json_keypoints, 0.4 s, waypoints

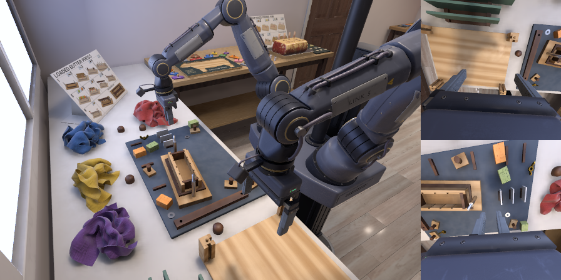R 470 -328 976, -7 0 -100, -2 -100 0, 23. L 471 250 1064, 0 0 -100, 0 -100 0, 110. Base. Camera 743 493 1486, -40 -71 -58, -88 48 2
{"right": {"points": [478.7, -328.2, 1095.3, 470.3, -306.6, 975.6, 469.2, -349.5, 975.6]}, "left": {"points": [471.0, 250.3, 1184.2, 470.9, 185.3, 1064.3, 470.8, 315.3, 1064.2]}, "base": [0.0, 0.0, 0.000]}

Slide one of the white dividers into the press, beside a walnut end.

{"right": {"points": [468.0, -366.2, 1015.9, 465.2, -345.1, 895.9, 465.6, -387.9, 896.0]}, "left": {"points": [471.2, 250.8, 1184.0, 471.1, 185.8, 1064.0, 471.1, 315.8, 1064.0]}, "base": [-0.2, 0.0, 0.000]}
